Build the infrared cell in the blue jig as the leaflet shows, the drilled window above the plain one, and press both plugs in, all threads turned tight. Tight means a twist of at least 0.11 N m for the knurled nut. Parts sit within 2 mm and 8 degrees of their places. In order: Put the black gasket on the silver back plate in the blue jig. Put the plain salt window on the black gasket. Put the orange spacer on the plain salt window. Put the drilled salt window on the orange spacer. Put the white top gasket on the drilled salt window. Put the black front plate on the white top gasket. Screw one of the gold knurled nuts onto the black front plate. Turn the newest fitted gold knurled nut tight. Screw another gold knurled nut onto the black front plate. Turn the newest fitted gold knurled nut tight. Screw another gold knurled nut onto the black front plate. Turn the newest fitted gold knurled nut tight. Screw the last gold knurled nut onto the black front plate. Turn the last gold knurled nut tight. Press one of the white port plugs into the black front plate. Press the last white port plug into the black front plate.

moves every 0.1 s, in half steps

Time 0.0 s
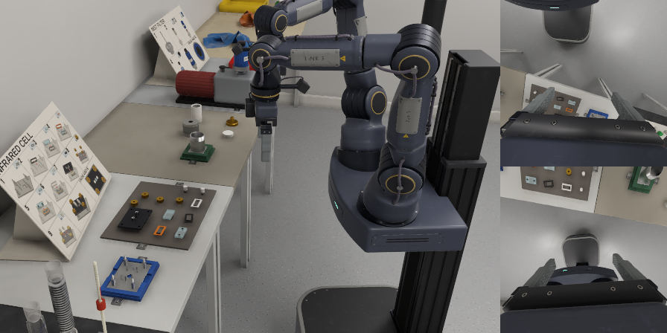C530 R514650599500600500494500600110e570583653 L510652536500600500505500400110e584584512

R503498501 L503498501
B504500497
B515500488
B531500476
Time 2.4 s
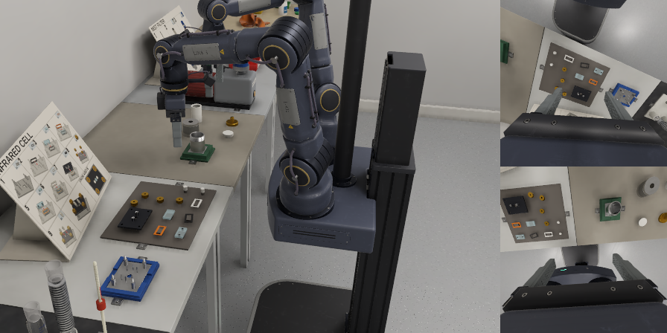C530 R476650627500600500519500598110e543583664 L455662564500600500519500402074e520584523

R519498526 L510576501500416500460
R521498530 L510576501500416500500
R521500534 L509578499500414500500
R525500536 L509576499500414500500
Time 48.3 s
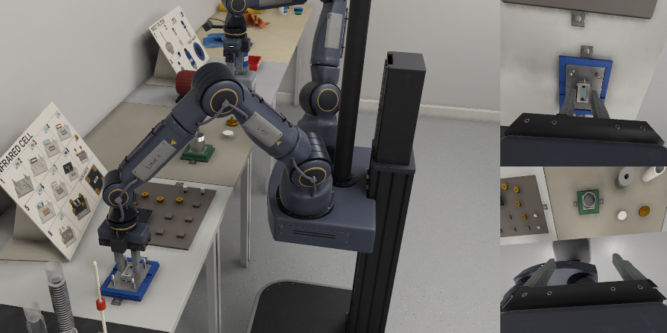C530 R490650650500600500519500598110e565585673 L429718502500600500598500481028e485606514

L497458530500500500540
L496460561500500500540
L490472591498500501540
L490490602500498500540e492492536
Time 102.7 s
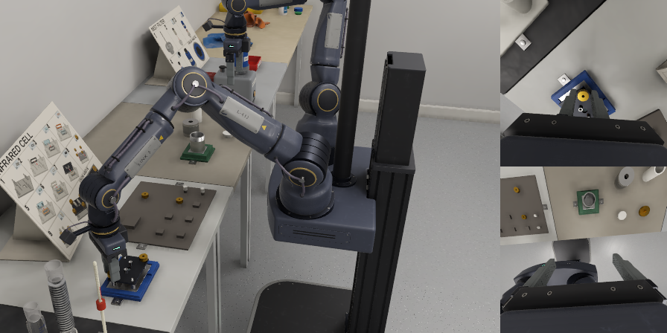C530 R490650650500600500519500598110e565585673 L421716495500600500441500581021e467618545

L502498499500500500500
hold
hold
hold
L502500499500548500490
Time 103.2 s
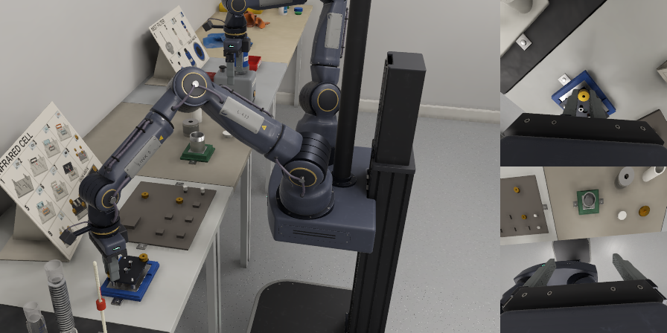C530 R490650650500600500519500598110e565585673 L421716495500600500443500582020e467618545

L502500499500594500500
L502500499500616500500e512484474
L502500499500618500500
L500500500500620500500
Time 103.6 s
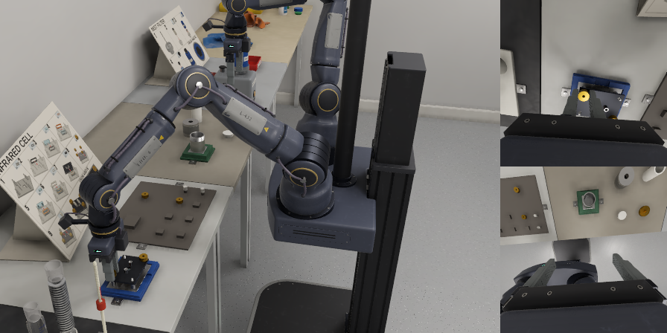C530 R490650650500600500519500598110e565585673 L421717495500600500521500598019e469615540

L500500500501620502500
L500500500501620502500
L500500500500618500500
L500500500500618500500
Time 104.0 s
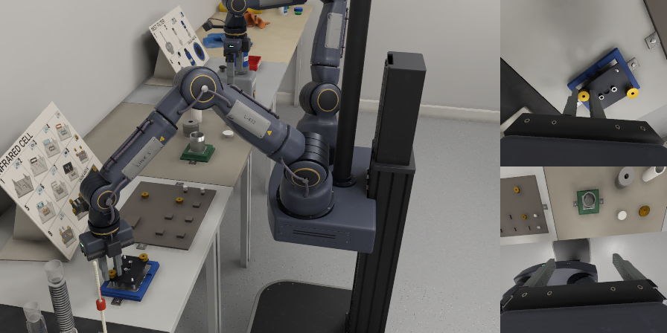C530 R490650650500600500519500598110e565585673 L421717494500600500587500550019e472612533

L500500500500620500500
L500500500500618500500
L502500499502620499500
L503500501502618499500
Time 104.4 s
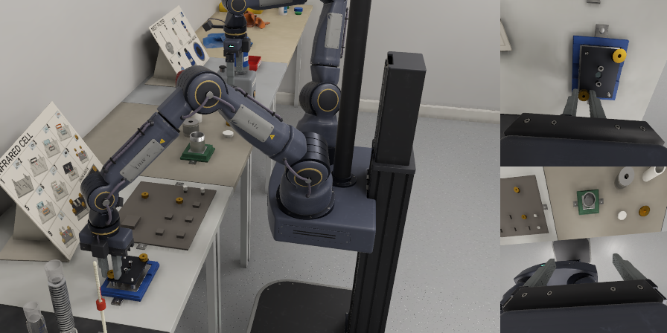C530 R490650650500600500519500598110e565585673 L421717494500600500595500468019e475610526

L503500501500620500500
L503500501500618500500
L503500501500620500500
L503500501500618500500
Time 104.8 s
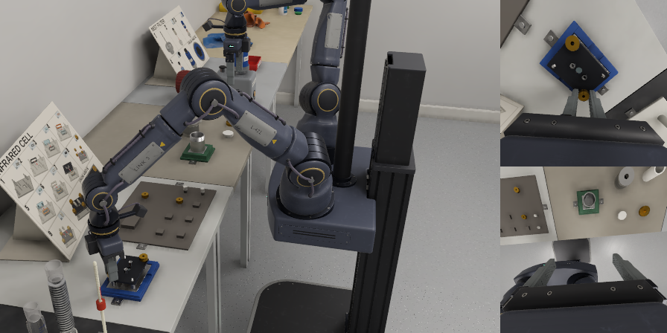C530 R490650650500600500519500598110e565585673 L421717495500600500540500408019e478610519

L503500501500618500500
L503500501500620500500
L502500499500618500500
L503500498500618500500
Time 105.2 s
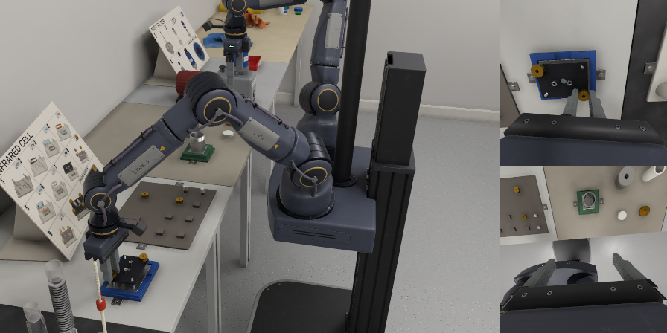C530 R490650650500600500519500598110e565585673 L421717495500600500458500409019e481610512

L503500498500618500500
L502500499500616500500
L502500499500618500500
L502500499500618500500
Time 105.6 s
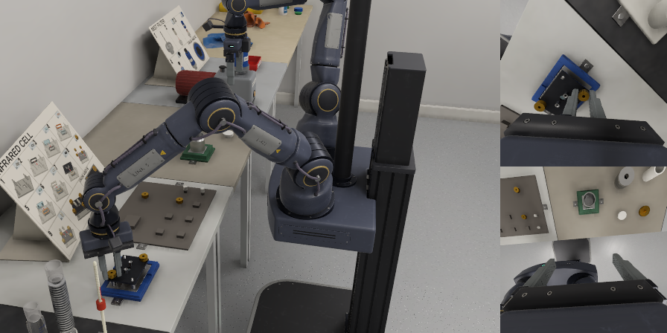C530 R490650650500600500519500598110e565585673 L421717495500600500405500470019e484612507

L502500499500622500500
L502500499500620500500
L501500497500620500500
L501500497500620500500
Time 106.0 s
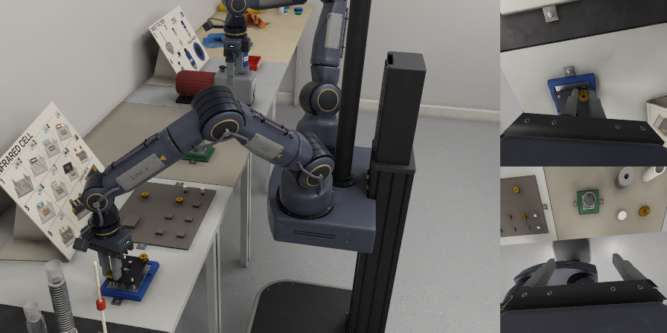C530 R490650650500600500519500598110e565585673 L421717495500600500415500552019e486614501

L501500497498618501500
L501500497498616501500
L501500497500612500510
L501500497500572500509
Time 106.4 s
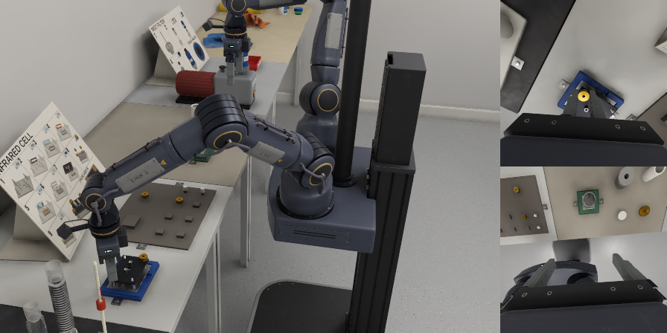C530 R490650650500600500519500598110e565585673 L421717495501600500476500597021e488616497

hold
L499498503501506502500
L502498503501492502500
L502498503500452500500
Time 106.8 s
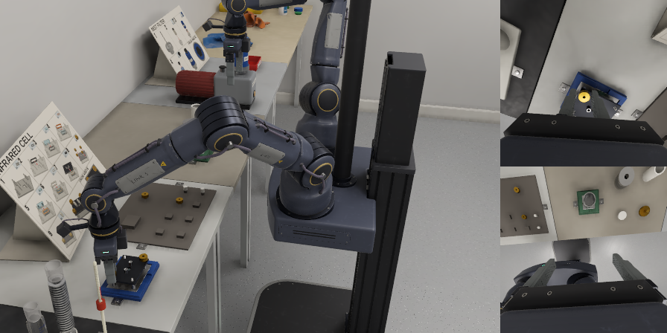C530 R490650650500600500519500598110e565585673 L421717494500600501477499597028e488617496

L503498501500410500500
L501496502500388500500
L503498501500382500500
L501498502500382500500
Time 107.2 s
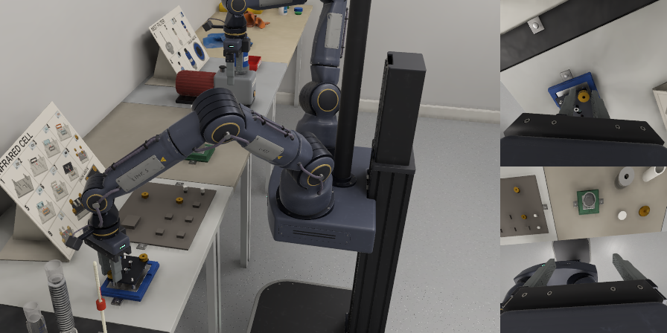C530 R490650650500600500519500598110e565585673 L421717494500600501415499553028e486614500

L503498501500382500500
L503498501499380498500
L503498501499382498500
L501498502500380500500
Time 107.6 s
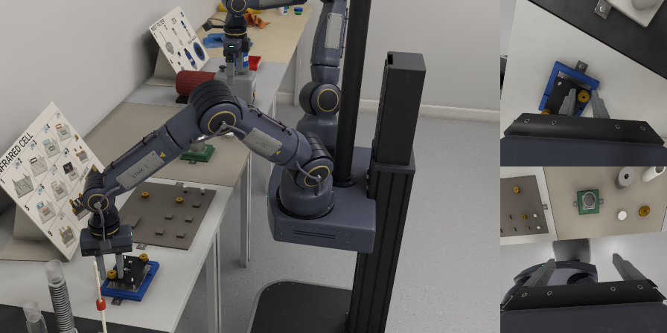C530 R490650650500600500519500598110e565585673 L421717494500600500404500472028e484612505

L500498500500382500500
L503498501500382500500
L503498501500382500500e484494536
L503498501500382500500
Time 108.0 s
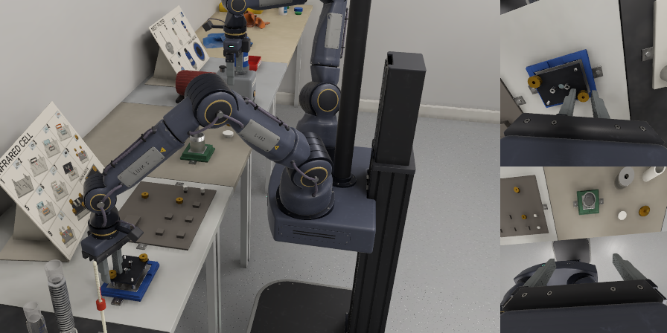C530 R490650650500600500519500598110e565585673 L421717494500600500456500410028e482611511

L501498502500382500500
L500498500500380500500
L503498501500380500500
L503498501500382500500
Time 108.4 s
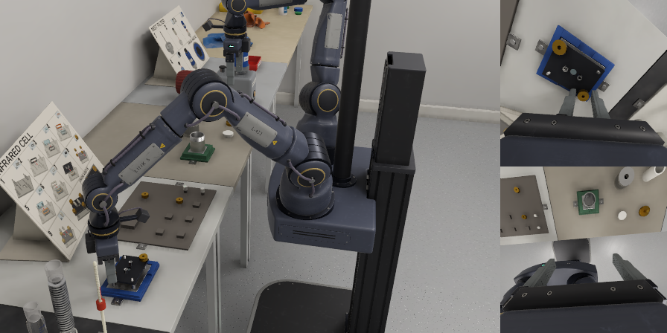C530 R490650650500600500519500598110e565585673 L421717494500600500538500408028e479610517

L503498501500382500500
L501498502500380500500
L501498502500380500500
L503498501500384500500
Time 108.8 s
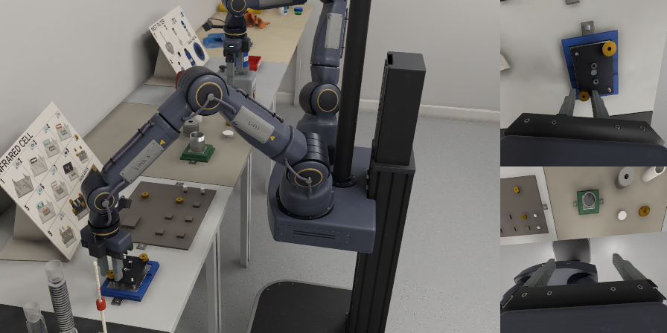C530 R490650650500600500519500598110e565585673 L421717495500600500594500466028e476610524

L502498499500382500500
L503498501500380500500
L501500502500382500500
L503498501500382500500
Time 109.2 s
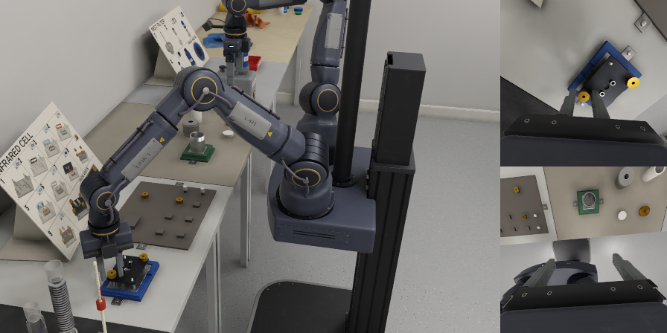C530 R490650650500600500519500598110e565585673 L421717494500600500588500548028e473612531

L503498501500380500500
L503498501500380500500
L501500502500380500500
L501498502500382500500
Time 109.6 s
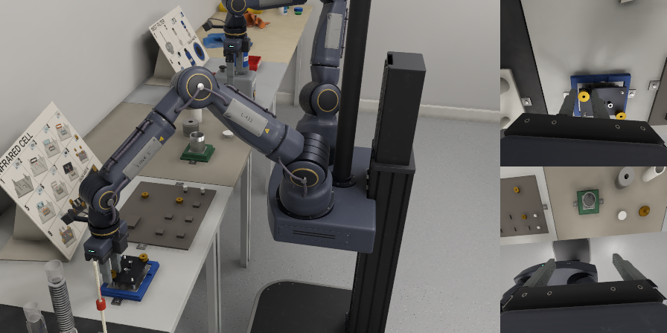C530 R490650650500600500519500598110e565585673 L421717495500600500523500597028e470614538

L501498502500384500500
L503498501500382500500
L503498501500388500484
L503498501498428501500
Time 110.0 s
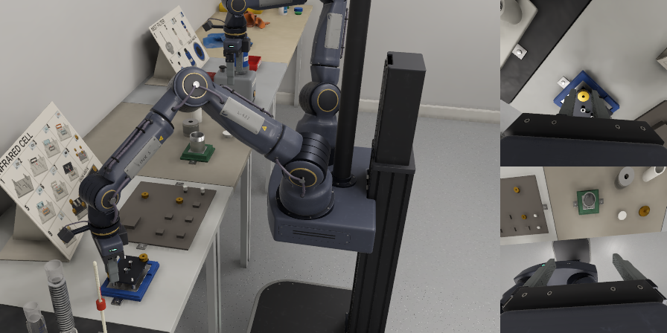C530 R490650650500600500519500598110e565585673 L421717495500600500447500584028e467618544

L503500501500472500500
hold
L502498499500500500500
hold
hold
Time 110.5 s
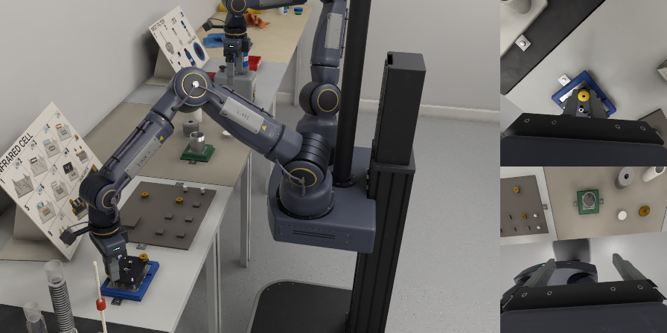C530 R490650650500600500519500598110e565585673 L421717495500600500442500582020e467618545

hold
L502498499500546500490
L502498499500594500500
L502500499500618500500
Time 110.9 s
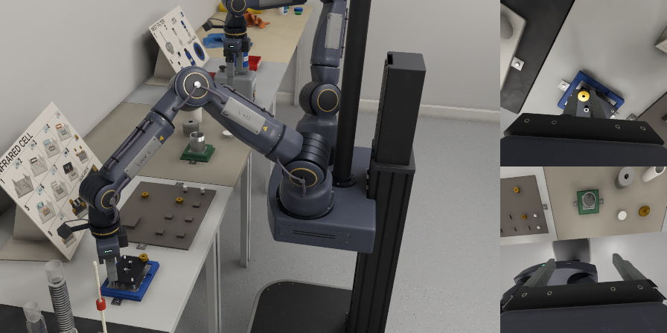C530 R490650650500600500519500598110e565585673 L422717495500600500481500598019e468617543

L500500500500622500500e511484472
L500500500500620500500
L500500500500622500500
L500500500501620502500
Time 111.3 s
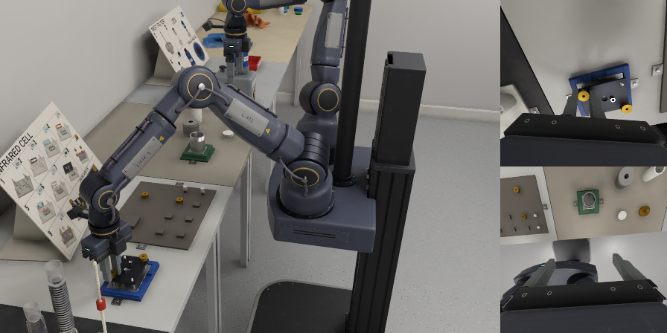C530 R490650650500600500519500598110e565584673 L421717494500600500560500580019e470613536

L500500500501618502500
L500500500501620502500
L500498500500618500500
L501500502500620500500
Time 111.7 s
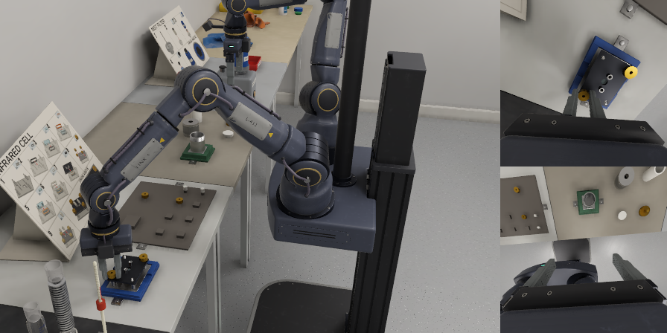C530 R490650650500600500519500598110e565585673 L421717494500600500600500507019e474611529

L501500502500620500500
L501500502500618500500
L503498501500618500500
L503500501502622499500
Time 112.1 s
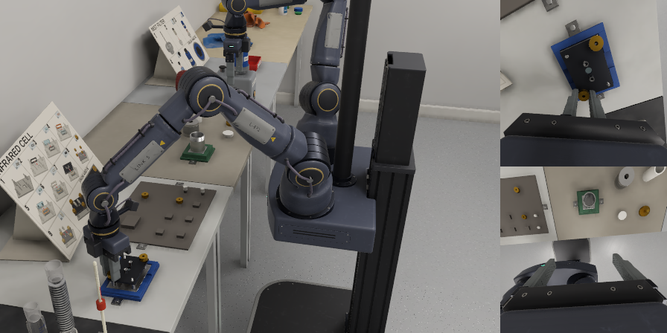C530 R490650650500600500519500598110e565585673 L421717494500600500572500430019e477610522

L503500501502620499500
L503498501500622500500
L503498501500620500500
L503498501500622500500
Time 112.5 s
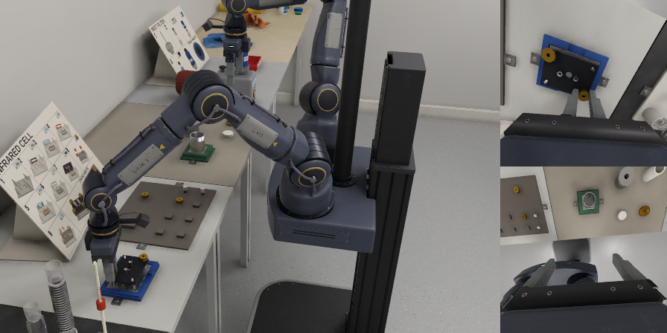C530 R490650650500600500519500598110e565585673 L421717495500600500494500400019e480610515

L503500501500620500500
L502498499500618500500
L503498498500620500500
L503498498500620500500
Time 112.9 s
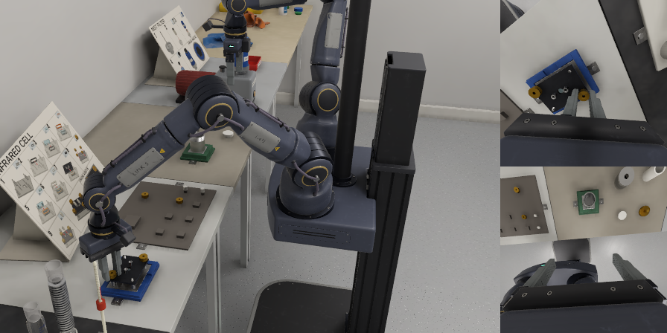C530 R490650650500600500519500598110e565585673 L421717495500600500421500439019e482611509

L502498499500618500500
L502498499500620500500
L502498499500622500500
L501498497500622500500
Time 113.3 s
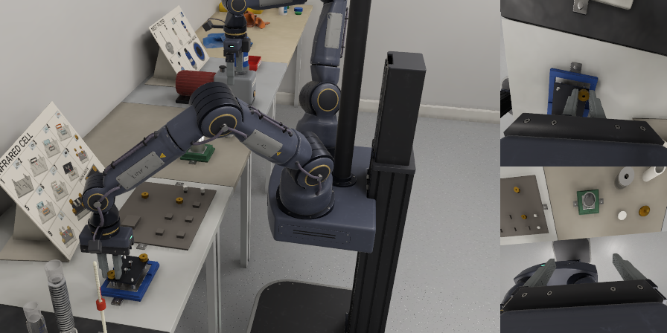C530 R490650650500600500519500598110e565585673 L421717495500600500402500519019e485613504

L501498497500620500500
L502500499501618502500
L502500499501614502500
L502498499500574500500
